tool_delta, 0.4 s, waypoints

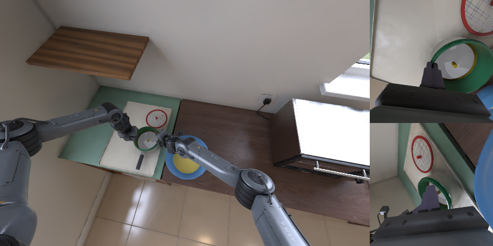R -151 793 319, -49 70 52, 49 71 -51, 0. L -308 822 310, -1 100 0, 100 1 7, 3. Base. Camera 907, 0 89 45, 100 0 0

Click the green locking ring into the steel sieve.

R505494489500500500501 L501500496498499500497 B500500500
